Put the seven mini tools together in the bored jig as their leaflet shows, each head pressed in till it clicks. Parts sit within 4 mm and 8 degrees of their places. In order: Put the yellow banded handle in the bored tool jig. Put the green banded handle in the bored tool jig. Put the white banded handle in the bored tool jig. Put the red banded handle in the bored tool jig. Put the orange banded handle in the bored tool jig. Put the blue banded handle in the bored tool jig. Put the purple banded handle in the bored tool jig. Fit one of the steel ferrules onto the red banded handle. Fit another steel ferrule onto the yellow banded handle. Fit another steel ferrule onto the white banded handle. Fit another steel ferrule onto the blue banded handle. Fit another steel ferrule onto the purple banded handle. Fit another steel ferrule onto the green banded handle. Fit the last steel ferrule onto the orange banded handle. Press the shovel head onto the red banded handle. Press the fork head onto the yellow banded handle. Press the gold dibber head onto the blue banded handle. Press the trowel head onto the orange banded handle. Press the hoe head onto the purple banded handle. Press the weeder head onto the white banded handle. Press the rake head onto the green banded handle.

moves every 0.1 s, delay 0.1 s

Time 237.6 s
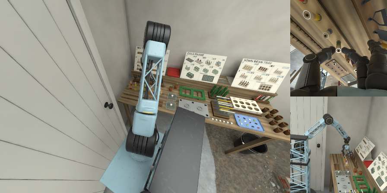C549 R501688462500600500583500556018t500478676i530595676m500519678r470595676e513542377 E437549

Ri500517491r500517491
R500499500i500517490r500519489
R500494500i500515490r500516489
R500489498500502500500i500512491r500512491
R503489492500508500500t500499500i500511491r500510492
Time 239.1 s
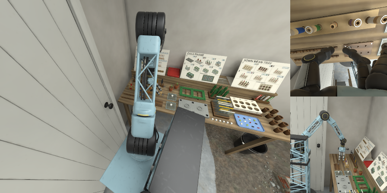C549 R513690439499600500586501449024t500475676i530624657m500522678r470625657e505532367 E437549

R513517475500539499500
R511519479500534499500
R509520483500528500500
R506517489500519500500
R503512494499510500500
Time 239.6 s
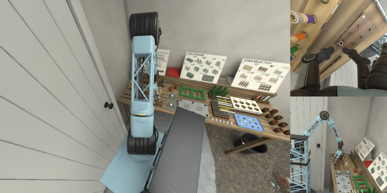C549 R519700427500600500535501406024t500475676i530624657m500522678r470625657e501533369 E437549

R500506498499504500500
R500502500
R500501500
R500501500500500499500
hold
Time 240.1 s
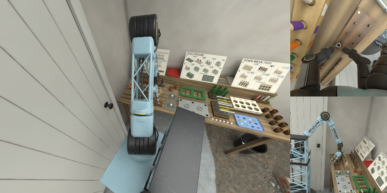C549 R520703426499600500525500403024t500475676i530624657m500522678r470625657e500535371 E437549

hold
hold
R500504500500503500500
R500509500500505500500
R501514500500506500500
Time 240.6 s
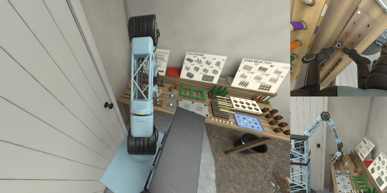C549 R520704426500600500523500403024t500475676i530624657m500522678r470625657e499535372 E437549

R501516500500505500500e507510510
R500514500501503500500e507508508
R500510499t500501500m500498500
R500506499t500505500m500495500
R500504500m500495500
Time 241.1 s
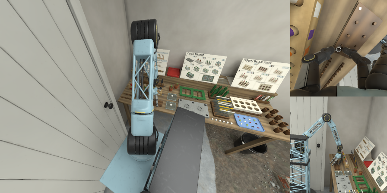C549 R520711426500600500516500401024t500475676i530624657m500522678r470625657e501540376 E437549

Rm500495500
Rt500505500m500495500
Rm500495500
Rt500501499i500499501m500496498r500499501
Rt500503498i500496504m500492497r500494505
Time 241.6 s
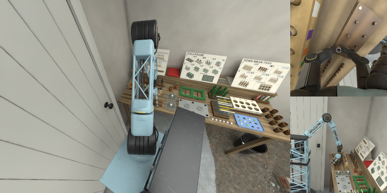C549 R520712426500600500516500401014t500480676i530624657m500518679r470625657e501540377 E437549

Rt500504498i500493506m500491496r500493506
R500500500t500505498i500492506r500492506
R500495500i500492506r500492506
R500488501i500492506m500492498r500492506
R500479502500498500500i500492505r500492505
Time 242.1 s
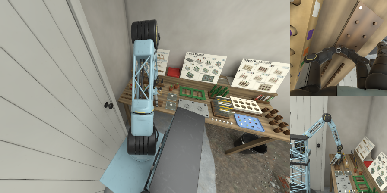C549 R520711426500600500516500401013t500480675i530616664m500517677r470615664e501540376 E437549

R499471506500494500500i500492505r500492505
R497463517500488500500i500492505r500492505
R496458529499482500500i500492505r500492505
R494458542499478500500i500492505r500492505e503494492
R493463550500476500500i500491504r500494503
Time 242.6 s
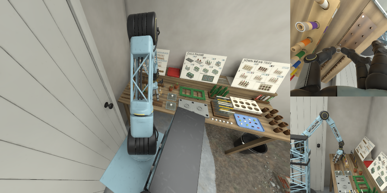C549 R519695433500600500533500406013t500480675i530604672m500517678r470603672e499532368 E437549

R494470549500479500500
R494478542500484500500
R495487530500491501500i500499501r500497501
R498493518500495501500
R499497508
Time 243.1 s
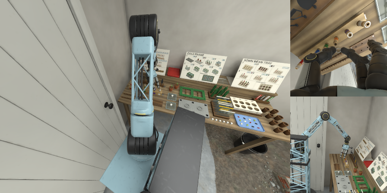C549 R516680456500600499562500421013t500480675i530595676m500516678r470597676e500535371 E437549

R499498503
R499500501501500500500
R500500501
hold
hold
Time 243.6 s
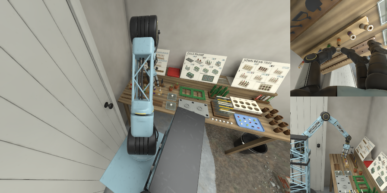C549 R516679458500600500563500423013t500480675i530595676m500517678r470595676e500535371 E437549

hold
R500507500
R501514499
R501515499
R501509500
R500506500
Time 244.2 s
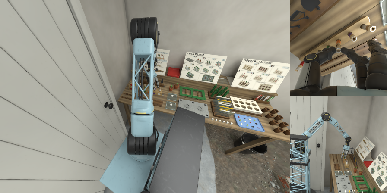C549 R516684458500600500563500423013t500480675i530595676m500517678r470595676e500537373 E437549

R500507500
R500508500
R500508500
R499505500
hold
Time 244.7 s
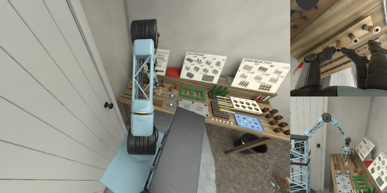C549 R516688458500600500563500423013t500480675i530595676m500517678r470595676e500539376 E437549

R500500499
hold
R500500500
hold
Rt500503499m500496498
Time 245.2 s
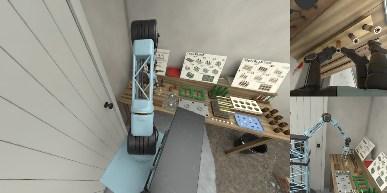C549 R516688458500600500563500423013t500480675i530595676m500516678r470595676e500539376 E437549

Rt500500499m500499500
Rt500499500m500501500
Rt500499500
Rt500499500m500501500
Rt500498500m500501500
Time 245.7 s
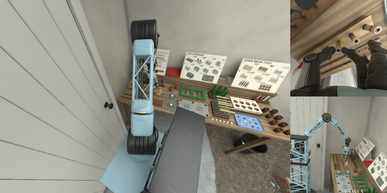C549 R516688458500600500563500423016t500479675i530595676m500518678r470595676e500540376 E437549

Rt500496500m500503500
Rt500497500
Ri500513493m500503500r500513493
Ri500517491r500520489
R500497500i500520487r500522486
R500492500i500516489m500501500r500516489e503496497
R500492500i500513490r500511492
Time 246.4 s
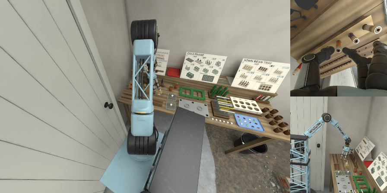C549 R516688458500600500563500423023t500475675i530611668m500522678r470613666e500539376 E437549

Rr500506495
R500500500i500503497
Ri500502498r500503497
R500499499i500503497
Ri500504496
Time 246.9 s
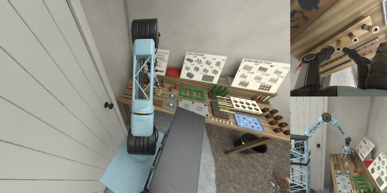C549 R516686458500600500563500423024t500475675i530621660m500522678r470621660e501539375 E437549

R500500500500499500500t500501501i500503497m500498500r500503497
R501499502500495500500m500499500
R501499505500489500500t500502499i500502498m500495498r500502498
R502498508499478500500t500501500i500504496m500498500r500504497
R503498511499469500500t500502500i500504496m500498500
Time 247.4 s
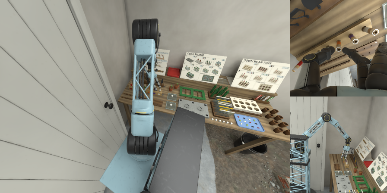C549 R516686459500600500569500428021t500476676i530620661m500521678r470621661e502539375 E437549

R504497513500462501500t500504499i500502498m500495499r500501499e522506503
R503496512500458501500t500501500i500505496m500499500r500502498e525506503
R504496511500457501500t500501500m500499500r500501499e524507503
R503497511500457501500i500505496m500502501e522508504
R503498510499457501500i500504496e522509504
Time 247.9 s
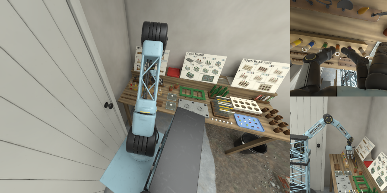C549 R518684466500600499600500491015t500479675i530621660m500517677r470624657e512542377 E437549

R503497510500457502500i500502498
R502498509500457502500
R502498509500457502500
R502498509500456502500
R503498509500456502500e523512503
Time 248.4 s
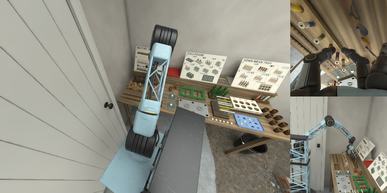C549 R519683471499600497575503567016t500479676i530625657m500518678r470624657e523547379 E437549

R503498508500457502500e523512503
R503498509500457502500e521513503
R502499509500457502500e519513504
R502499509500457502500e519514504
R503498508500457502500
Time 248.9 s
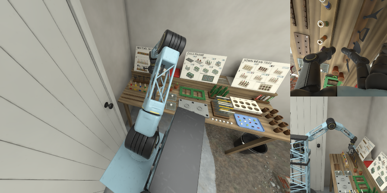C549 R521682476499600495501505600016t500479676i530625657m500518678r470624657e535553381 E437549

R502498508500457503500
R502498509500457503500
R503499508500457503500e517517504
R503499508500457503500e518518503
R503499508501457503500e516518504
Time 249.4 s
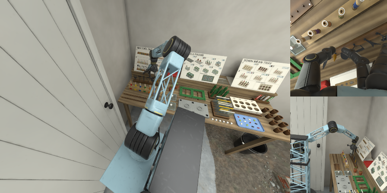C549 R522681480498600494428503569016t500479676i530625657m500518678r470624657e544561383 E437549

R502499510501457503500e513518505
R502499509500457503500e512519506
R502499509500458503500
R502500510501459504500
R502500510501459504500
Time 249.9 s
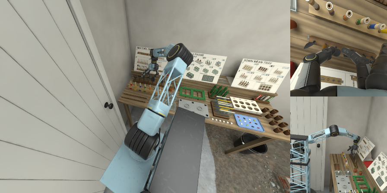C549 R523680485498600492400497495016t500479676i530625657m500518678r470624657e551571385 E437549

R504500510501459503500e508520506
R503500510501459503500
R503501511501460504500
R502502512501462503500
R502505511500464503500
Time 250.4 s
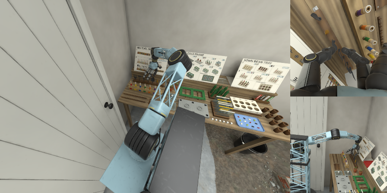C549 R525680491497600491433491427016t500479676i530625657m500518678r470624657e555582389 E437549

R502506508500472503500e501518507
R502505504501483502500e503511504
R501503501501491500500e502505501
R499501500501496500500
R499501500500498500500
